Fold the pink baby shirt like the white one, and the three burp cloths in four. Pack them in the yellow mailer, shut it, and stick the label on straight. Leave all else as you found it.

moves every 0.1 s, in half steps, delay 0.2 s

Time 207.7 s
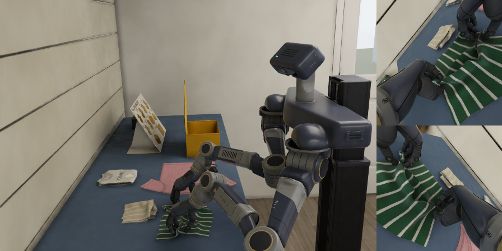C516 R491678574496600499405496469015t516535622i521562624m504568624r487565622l472567609e573628534 L490678531496600501593504464014t516464621i521437624m504432624r487435621l472433609e545643448

R496504501501500502500t500504499i500497499m500497500r500496500l500497500 L497500503501500502500t500497500m500502500
R496504501501500502500i500497499m500497500l500497500 L497500503t500496499i500503500m500502500r500503500l500502500
R498502501499500503500t500503499i500497499r500497500l500497500 L497500503501500502500i500503499m500503500l500502500
R500502500499500503500 L497500503501500504500t500496499r500502500l500502500
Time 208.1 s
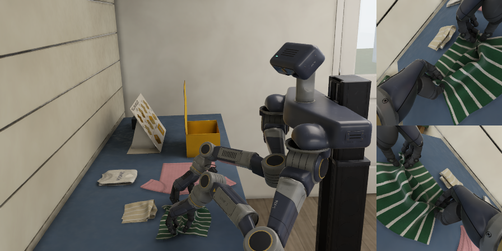C516 R490678574495600499405495469007t516539621i521559624m504564624r487561622l472563609e573628534 L489678531495600502593506464010t516462622i521440624m504434624r487437621l472436609e545644449

R501502502499500503500m500499500 Lr500502500
Rt500502500i500498500r500499500 Li499503500m500502500l500501500
Rm500499500l500499500 Lt500495499l500501500
Rt500502500r500499500
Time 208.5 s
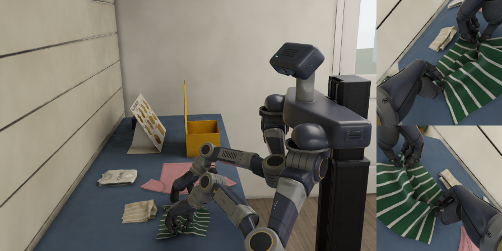C516 R490678573493600498405493469004t516540621i521557623m504562624r487559622l472561609e573628534 L488678531493600503593507464008t516461622i521440624m504436624r487439622l472438609e545644449

Rt500503500i499497500m500498500r500499500l500498500 Li500504499m500503500r500502500l501502500
Rr500499500 Lt501494498i500505499m500503499
R501500502t500503499m500498500r500498500 Lr500503500
Rt500504499i500496499m500497500r500498500l500498500 L503498501m500503499l500501500
R503498501i500495499r500498500
R503496501t500505499 L501494502t500493498
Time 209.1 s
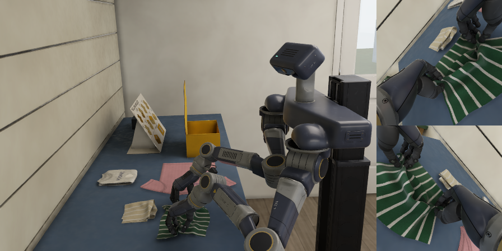C516 R490678573493600498405493469003t516541622i520557625m504560624r487556622l472559609e573628534 L488678531493600503593507464007t516461622i521441625m504437625r487441622l473440609e545644449

R503492501r500499500l500499500 L501490502l500501500
R501486502t500506498i500495498m500498499r500498500l500498500 L503486501i500505498m500503499
R501484502t500507498i500494498m500497499 L503484501
R503484501 L503484501r500501500
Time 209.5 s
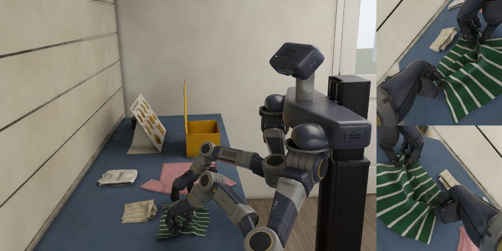C516 R490677573493600498405493469002t516541622i521556625m504559625r487554622l472556609e573627534 L488676531493600503593507464006t516461623i521442625m504438625r487442622l473441609e545643448

R503484501 L501484502r500501500e491486499
Rr500499500 L501488502
R501496502
Rl500499500 Li500504499
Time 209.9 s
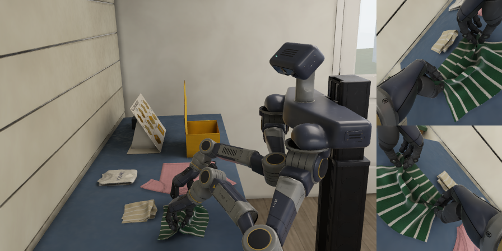C516 R490674573493600498405493469002t516541623i521556625m504559625r487553622l472555609e573626534 L488673531493600503593507464003t516459622i521443624m504439624r487443622l473441609e543641448

Lt500495498
Lm500501500
Ll500501500
hold
Rm500497499 Lt500494498m500501500r500501500
R503494501 L503496501499502503500
R499472503499498503500 L499474503501502504500
R492448503498496505500 L494448502501502504500
R487440505498496505500e476468498 L490438501501504504500
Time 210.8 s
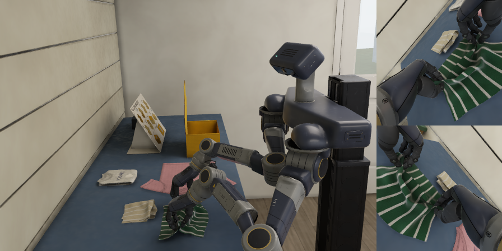C516 R490672573493600498405492469001t516541623i521556625m504559625r487552622l472554609e572625534 L488672531492600503593508463002t516459622i521443624m504440624r487444622l473442609e543640448

R482440504498496505500e472462499 L485440501502504506500
R475442502498496505500 L477442500502504506500m500501500
R470446504499496504500 L470446500501504504500e481466500
R461454503498496505500 L460454501501504504500i500505499e481468500
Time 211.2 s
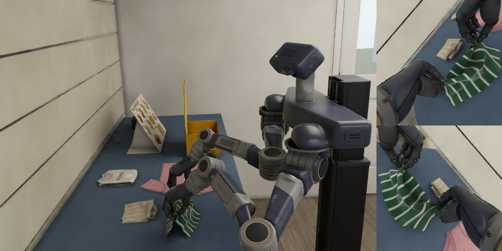C516 R486660573489599496407488466001t516541623i521556625m504559625r487552622l472554609e567618534 L485659531489599505591512461002t516459622i521443624m504440624r487444622l473442609e539634448

R453460504498498505500 L454460501502504506500
R446470504498498505500 L448470501502504506500
R451480504498496505500 L452480502502502506500m500502499r500501500l500501500
R482502502 L484502501t500493498
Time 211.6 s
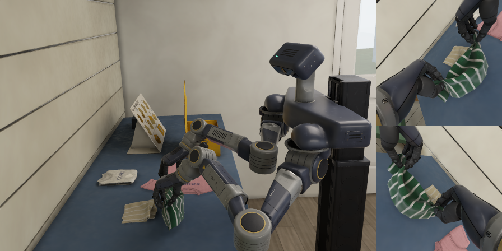C516 R476650574486599494408485464001t516541623i521556625m504559625r487552622l472554609e558614536 L475650531486599506590515458002t516459622i521443625m504440625r487444622l473442609e535629449

R517522500e511510496 L517522500
R536530500e526512489 L536530500
R538532500501500502500 L538532500i499506498r500501499
R534534501 L534532501
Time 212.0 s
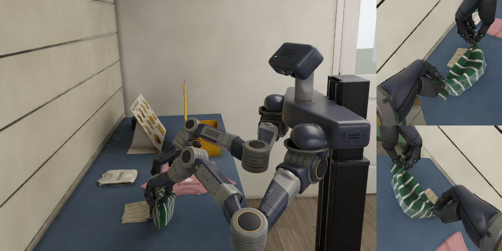C516 R474652574484599493409483462001t516541623i521556625m504559625r487552622l472554609e558615536 L473652531484598507589517458002t516459622i521443625m504441624r487445622l472443609e537632448

R532534502 L532532502500502500500
R534532501499500503500 L532532502501502504500i500506498e530524490
R534530501496500506500 L534530499502500506500
R534528501496498508500 L536528500504502507500
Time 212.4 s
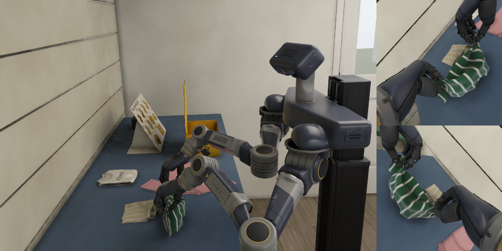C516 R481659574483598494409482462001t516541623i521556625m504559625r487552622l472554609e565621535 L480659531484598508589518457002t516459623i520443625m504441624r487445621l472443609e543638446

R535528503497498510500 L534528501504502507500
R535526503497498510500e531520498 L534526501503502508500
R535526503496498508500 L536526500503502509500
R536526500496498508500 L535526498505502509500
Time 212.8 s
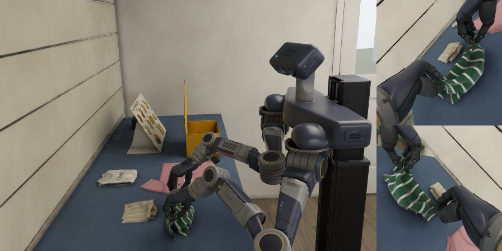C516 R488666574477597491411475462001t516541623i521556625m504559625r487552622l472554609e572626534 L487666530478597511587524457002t516459623i521443625m504441624r487445621l472443609e553645444

R538524500496498508500 L536524500504502507500
R539522502494498508500 L538522500503500508500
R539522502494498508500 L539522502503500508500e559522492
R540520501496498508500 L540518501504502507500
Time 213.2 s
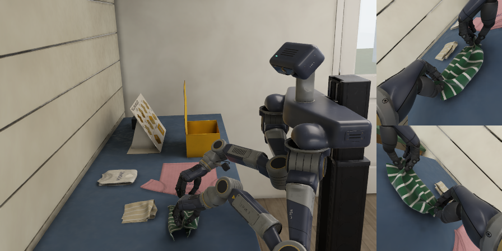C516 R496671573471595488413469461001t516541623i521556625m504559625r487552622l472554609e580631534 L494671530472595514585531457002t516459622i521443625m504441624r487445621l472443609e566653444

R539516502496498508500i499493498e537506498 L538514500504502507500
R524508502e518500498 L526508502
Re508500499
Rt501508497m501497499r500499500
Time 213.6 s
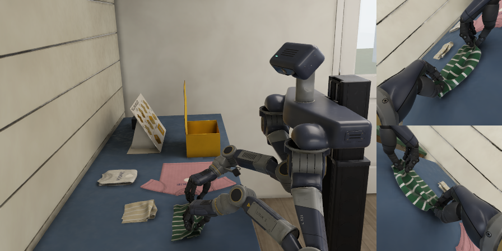C516 R503675573466593485416462462001t516541623i521556625m504559625r487552622l472554609e587633535 L502675530467593517583537458002t516459622i521443625m504441624r487445621l472443609e578655443

hold
R503500501
hold
L503498501
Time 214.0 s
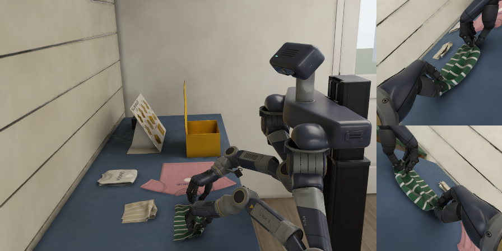C516 R503675573466593484416463461001t516541623i520556625m504558625r487552622l472554609e587633535 L502675530467593517583537457002t516459622i521443625m504441624r487445621l472443609e578655443

hold
L503498501501500502500
hold
hold
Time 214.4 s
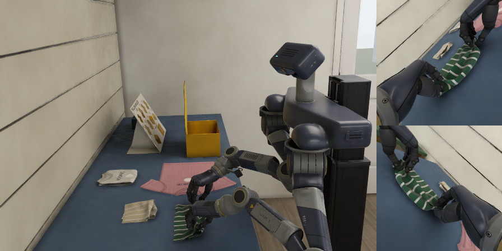C516 R503675573466593484416463461001t516540623i520556625m504558625r487552622l472554609e587633535 L503675530467593517582537457002t516459622i521443625m504441624r487445621l472443609e578655443

hold
R503500503501502497500 L503500501497500497500
R505500502502502495500t500507498i500494498m500497499 L504500501496500495500
R505498502502500495500t500504499i500496499m500498500r500502500l500501500 L504500501496500495500t500496499i500504499m500501500r500499500l500499500
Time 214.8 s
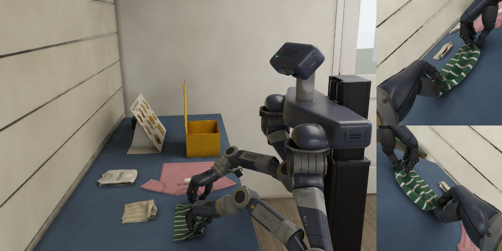C516 R504675573467593485415464462001t516540623i520556625m504558625r487552622l472554609e587633534 L503675530467593517583537457002t516459622i521443625m504441624r487445621l472443609e578655443

R506500504502500495500t500497501i500502500m500501500r500507500l500506500 L504500501496500495500t499504501i500499500m500499501r500495500l500495500
R506500504502500495500t499492501i500506500m500503500r500508500l501507500 L506500500496500493500t499509502i500496500m500497501r500493500l500493500
R505500502502500495500r500508500l500507500 L506498500497500492500t499511502i500495500m500496501r501493500l500493500
R505500502504500492500t500491501i501507500m500505500r500508500l500508500 L504498501498500494500t499509501i500494500m500496500r501494500l500494500
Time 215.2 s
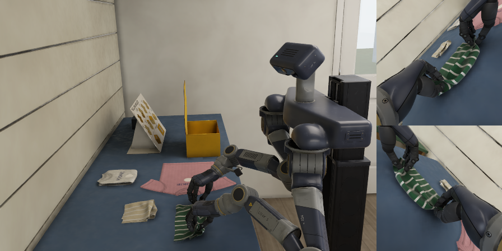C516 R505676574471595487414468461006t515537624i521558625m504559625r487557622l472559609e587632534 L504675530472595514584532456006t516462623i521442625m504440625r487441621l472439609e574654442

R505500502504500492500t500495500i500504500m500503500r500505500 L504500499496500495500
R505500502502500495500t500494500i500505500m500505500r500506500l500506500 L506500500496500495500t500504500i500496500m500496500r500496500l500496500
R505500502502500495500t500497500r500503500 L506500498496500495500t500503500i500497500r500497500l500497500
R506500504502500493500t500495500i500505500m500505500r500505500l500505500 L504500501498500494500t500505500i500495500m500495500r500495500l500495500
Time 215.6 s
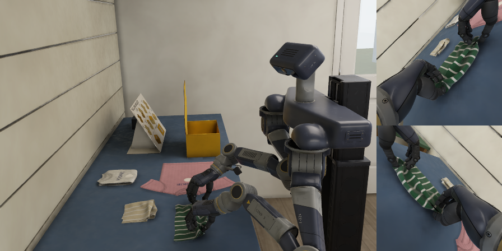C516 R505676574475596490412473460020t515529624i521564625m504564625r487565622l472567609e586631534 L505675529476596512586527456020t515471624i521435625m504436625r488435621l472433609e572653442

R506500504502500493500 L504500501496500493500
R505500502502500495500t500495500i500505500m500505500r500505500l500505500 L504500501496500493500t500505500i500495500m500495500r500495500l500495500
R505500502502500495500 L504500501496500495500
R505500502502500493500t500495500i500505500m500505500r500505500l500505500 L506500500498500494500t500505500i500496500m500495500r500495500l500495500
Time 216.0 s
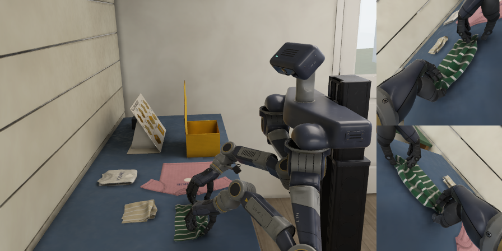C516 R506676575480598491411478460030t515524624i521570625m504569625r487570622l472572609e585630533 L506676529481598510587522455031t515476624i521430625m504430625r488430621l472428609e569652442

R506500504502500495500i500503500 L508500497498500494500i500497500m500497500l500497500
R512500504501500497500 L512500498
R518500504 L519498500
R522498503 L523498500
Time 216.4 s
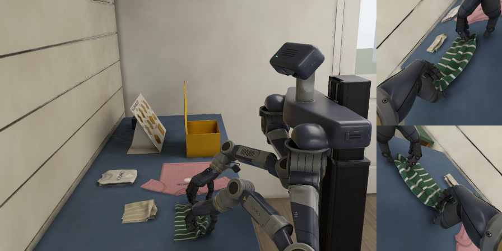C516 R507676575483598493410482460039t515520624i521574625m504574625r487575622l472577609e585629533 L507676528484598508587518455039t515480624i521426625m504426625r488425621l472423609e567651442

R524498502 L523498499
R522500503 L521500499
R522500503 L521498499
R522500503 L523498499
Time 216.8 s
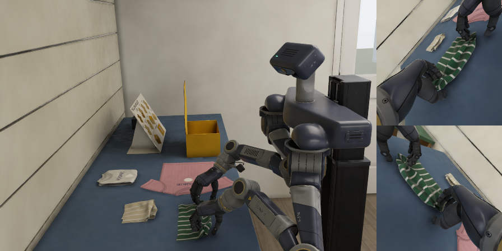C516 R512676575484598493410482460040t515519624i521574625m504574625r487575622l472577609e589629533 L512676528484598508587518455040t515481624i521426625m504426625r488425621l472423609e571651441

R522496503 L521496499
R518478502e505482496 L517478500
R511458502 L513458500
R510450503 L511450501
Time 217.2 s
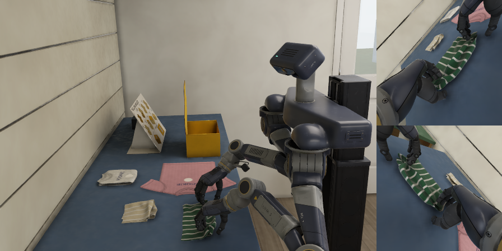C516 R517674575484598493410482460040t515519624i521574625m504574625r487575622l472577609e593628533 L516674527484598509587518455040t515481624i521426625m504426625r488425621l472423609e573651440

R508452504501498497500t500498500i500502500m500502500r500502500l500502500 L508452499497502499500
R494466506503488497500 L495466487497512497500
R477480514503478497500t500496500i500504500m500504500r500504500l500504500 L481480470496522495500e517446463
R470488517504474494500 L472488463496526495500e527440461
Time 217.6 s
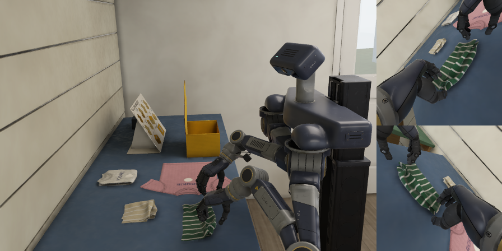C516 R517665576485599494412484456042t515518624i521576625m504576625r487576622l472578609e588624532 L517664526485599508586517451040t515481624i521426625m504426625r488425621l472423609e568647439

R470488517504474492500t500496500i500504500m500503500r500503500l500503500 L472488463496526495500
R472488518504474494500t500497500i500503500m500503500r500503500l500503500e409498523 L475486464496526495500
R472488518504474494500t500496500i500503500m500503500r500503500l500503500e417482522 L475486464496526495500
R470488517502474495500t501496500i500503500m500504500r500504500l500503500e422468520 L475488464496526495500
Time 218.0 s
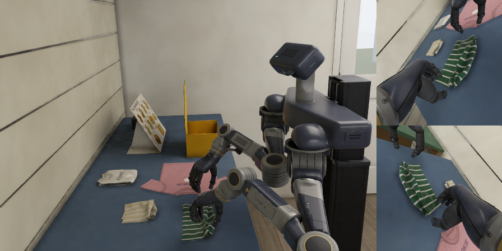C516 R511662580491599495421490439050t514514624i521580625m504580625r487580622l472582609e567627535 L510662517491599507575511435040t515481624i521426625m504426625r488425621l472423609e573635432

R469488515502474495500i500503500l500503500e431464522 L473488465497526497500
R469488515504474494500t500496500i500504500m500504500r500504500l501502500e440462523 L473486465497526497500
R474486515504474494500l501502500e446460523 L476486468496526495500
R485492512503484497500t500498500e469478515 L487492481497516497500
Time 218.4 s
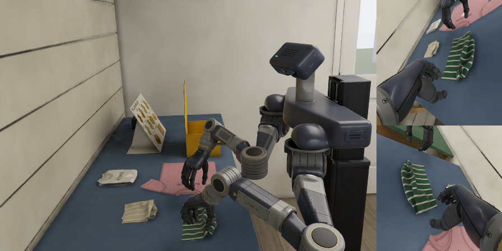C516 R504660583496600496435495424058t515510624i521583625m504584625r487584622l472586609e551619540 L504659509495600506561507421040t515481624i521426625m504426625r488425621l472423609e572630430

R496496506l500501500e492492503
hold
hold
R499506498500510500500t500505500i500496500m500496500r500496500l500496500e510484492 L501506508497492499500t500495500i500503500m500504500r500504500l500504500
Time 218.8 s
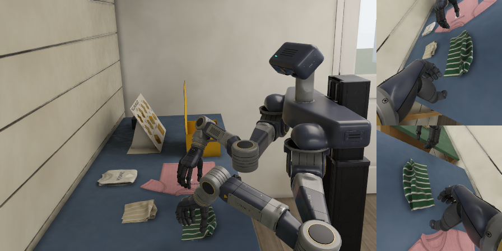C516 R502659584498600498440497420062t515508624i521585625m504586625r487586622l473588609e547616542 L502658506497600505555505417040t515481624i521426625m504426625r488425621l472423609e571629430

R497514492499518498500t500513500i500488500m500488500r500488500l500488500e523472481 L497512516497482497500t500487500i500511500m500512500r500511500l500512500
R499516490501522497500i500488500m500488500r500488500e531484481 L496514520497478497500i500511500m500512500r500512500l500512500
R499514492501522497500t500511500i500488500m500488500r500488500l500490500e531494481 L496514520497478499500t500498500i500501500m500501500r500506500l500505500
R499516492501522497500t500509500i500488500m500488500r500488500l500489500 L496514518499478498500t501494498i500502499m500501499r500504500l500503500
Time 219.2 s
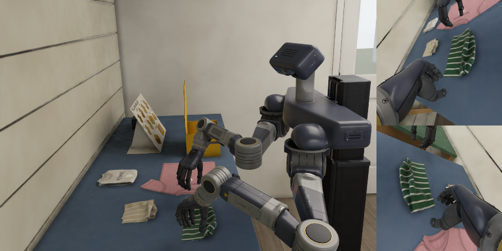C516 R501661582499600498432498427042t515518624i521575625m504576625r487576622l473578609e551612539 L502661508499600503564503423021t515471625i521434625m504435625r488434621l472433609e568627430

R499514490501522497500t500509500i500489500m500488500r500489500l500489500 L496514518499478496500t500500499i500501500m500501500
R499514492504522499500t500509500i500494500m500495500r500495500l500496500 L496514518497478497500t501495499i500505500m500504500
R499516492504522499500t500503500i500496500m500496500r500496500l500496500e538518487 L498514520497478499500t501492498i500505499m500504499
R499516492501522497500t500503500e534518488 L498514520497478499500t501490498i500506499m500504499
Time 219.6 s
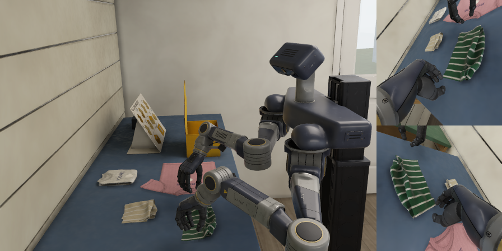C516 R500664580501600500421501439019t515529624i521563626m504563625r487564622l473566610e559613536 L500664512501600501576500435016t515468623i521436625m504437625r488438621l472436609e563627431

R499514492501522497500t500502499i500497499e533516491 L496514518497478497500t499502501i500501500m500501500
R497514491501522497500t500502500i500499500e531506491 L496514518497478497500t499504502
R497514491501520497500 L498514518497478497500t499507502i500497501m500498501
R499514490501520497500 L498514520497480497500i500499501m500499501
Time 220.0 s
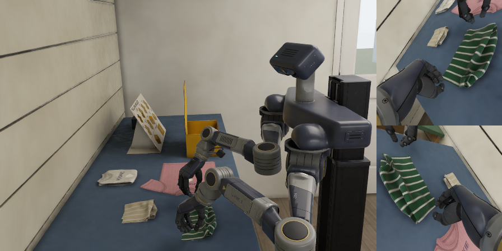C516 R500667578503600501412503452014t515532624i521560625m504561625r487562622l473564610e564616534 L499667515502600500585498447008t516463623i521440624m504440625r488438621l472436609e559628433

R499514492504522499500i500501500 L496514520497480499500
R497516492504522499500 L496514518497478499500
R499516490501522497500 L496514518497478497500e464506523
R499514490501522497500 L496516518497478497500e464504523
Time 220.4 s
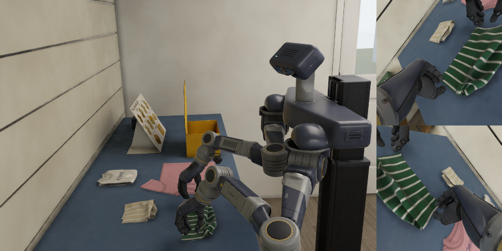C516 R499671576505600502405506469014t515532624i521561626m504561625r487562622l473564610e573617532 L498671520505600499593495463014t515468624i521439626m504438626r488438621l472436609e550631438

R497514492501520497500 L497516516497480497500e470506523
R499514496502512499500 L499514511499488498500e484508516
R502516499 L502514506
R504516501 L503514501
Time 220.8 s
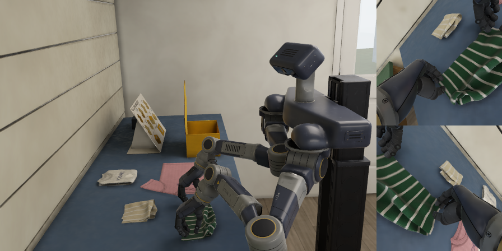C516 R498675574508600502402508482014t515532624i521562626m504561625r487562622l473564610e577617531 L497674523507600498597492477014t515468624i521439626m504438626r488438621l472436609e544632443

R503512501 L503512501
R501508502 L501508502
Rt500498500i500502500m500503500r500503500l500503500 Lt500503501i500497500m500498500r500498500l501497500
R505502502498500501500i500504500 L504500501m500497500
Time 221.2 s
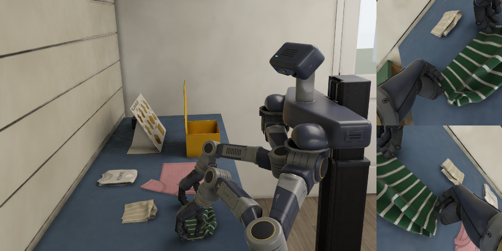C516 R498677574507600502402507482014t515532624i521561625m504561625r487562622l473564610e578619531 L498677523507600498597492477014t515468624i521439626m504438626r488438621l472436609e545633443

R508502504t500496500i500506500m500505500r500504500l500504500 L506500500499500503500t500504500i500495500m500495500r500497500l500496500
R510502503499500503500t500496500i500507500m500506500r500503500l500503500 L508500499t500503500i500494500m500494500r500496500l500497500
R510502503t500495500i500507500m500506500r500503500l500503500 L508500499501500502500r500497500
R510500503501500502500t500493500i500509500m500507500r500504500l500504500 L508500499501500502500t500504500i500493500m500493500r500496500l500496500
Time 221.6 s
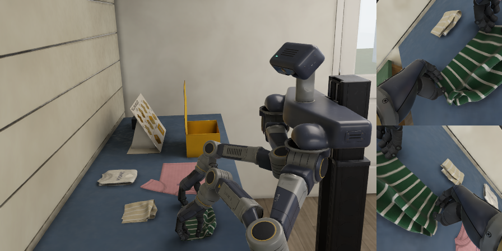C516 R499678574506600501402506482020t515530624i521565625m504565625r487566622l473568610e579620531 L498677522506600498597493477022t515472625i521435625m504434625r488435621l472432609e545634443

R508500504t500493500i500507501m500506501 L507500502501500502500i500494500r500497500
Rt500494500i500505501m500505501 Li500495500e494474494
Le484450491
Rt500504500i500501500m500501500r500497500l500497500 Le482440489
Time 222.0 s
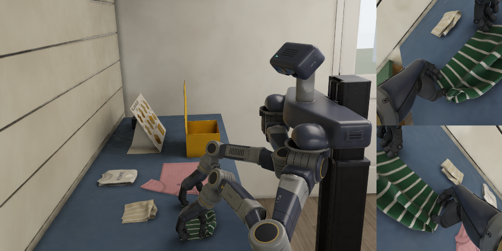C516 R500678574505600501402505482032t515524624i521572625m504571625r487569622l473572610e580620531 L499677522505600499597495477031t515475625i521429625m504429625r488431621l472429609e547634442

Rt501510499i500497500m500498500 Lm500501500e483440493
Rt501513498i500495499m500497499r500498500 L503500501t500503500i500497500m500498500r500497500l500497500e484440497
R505502502t500507498i500496499r500501500l500500499 L504500501e491462499
R508502504498500501500t500497500i500501500m500501500r500503500l500503500 L506498500501500502500e499482498
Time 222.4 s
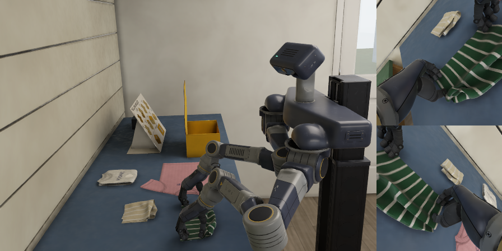C516 R500678574505600501402505482024t516531623i521570625m504570625r487567622l473569610e580620531 L499677522505600499597495477033t515476625i521427625m504428625r488430621l472428609e542619440

R507500502t499489502i500504501m500503501r500505500l500505500 Li500499501e498482501
Rt499489502l500505500 Li500501501m500501501e492468503
Ri500503501m500502501 L503500501i500502500m500501500e491460503
Rt500494501i500506501m500505501r500504500l500504500 Lt501503500i500499500m500499500r500497500l500497500e491464505
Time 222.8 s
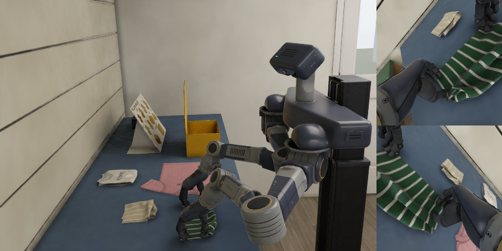C516 R501678574504600501402505482031t515525624i521570625m504571625r487572622l473573609e581620531 L500677522504600499597496476037t514478625i521426626m504426625r488427622l472426609e541613440

R503502503t500496500i501507500 L504500501e493470504
R505502502501500502500t500496500i501507500m500506500 L506500500e496480506
R505502502 Li500499500e499492503
Lt500501500
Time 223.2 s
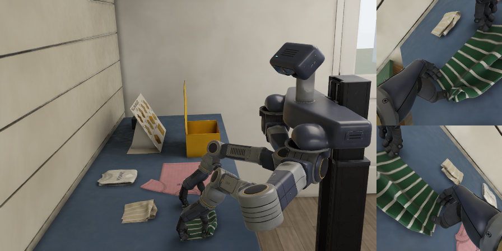C516 R501677574504600501402504482038t515521624i521574625m504574625r487575622l473577609e581620531 L501677522504600499597496476040t515480625i521425626m504426625r488425622l472423609e540608441

Rt500497500
Rm500501501
Ri500501501 Le497492503
Ri500502501m500502501 Li500501500e494476506
Rt501504500i499498500m499500500r500496500l500496500 Le491462510
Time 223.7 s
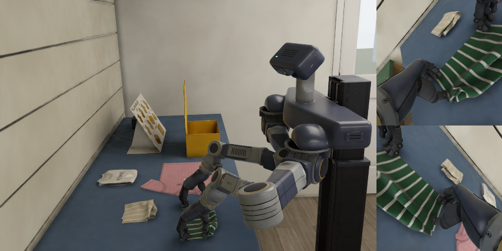C516 R502678574503600501402504482042t515519624i521576625m504576625r487575622l473577609e582620531 L501677522504600499597496477041t515481625i521424625m504425625r488424622l472423609e540606441

Rt501509499i499496499m500498499 Lt500502500i500499500m500498500r500499500l500499500e490462514
R503502501t501507499i500497499m500499499r500498500l500498500 L503500501t500503500i500497500m500497500r500498500l500497500
R507502502t500501500i500499500r500502500l500502500e501510504 L506500500t500502500i500498500m500498500r500499500l500499500
R509500501t499490501i500506501m500505501r500508500l500508500e507512502 L508500499501500502500t500505500i500494500m500494500r500496500l500496500e504512494
